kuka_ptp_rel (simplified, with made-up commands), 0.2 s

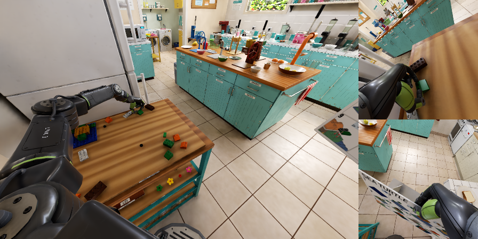R joints 133 52 -87 47 -103 112 -128, 478 -502 1288, 7 41 -91, 54 -78 -32, 0, tips 15 40 125, 20 53 126, 4 54 126, -13 52 122, -27 51 109. L joints 87 61 -104 49 121 -43 -34, 584 542 867, 0 -1 -100, -99 17 0, 10, tips 17 -29 106, 18 -65 108, 6 -43 67, -10 -40 60, -21 -40 54. Torso joints 386. Base. Head 24 41. Camera 100 33 1362, 69 30 -66, 40 -92 0

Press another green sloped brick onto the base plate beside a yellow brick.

R: GRIP(0.4)
L: PTP_REL {A1 0.10, A2 -0.05, A3 0.04, A4 -0.14, A5 -0.02, A6 -0.17, A7 -0.03}
L: GRIP(0.0)
L: SET_thumb({thumb_x -0.7, thumb_y -1.0, thumb_z -0.7})
L: SET_middle({middle_x 0.0, middle_y 0.0, middle_z -1.9})
L: SET_ring({ring_x 0.1, ring_y -1.0, ring_z -1.7})
L: SET_little({little_x -0.4, little_y 0.1, little_z -1.0})
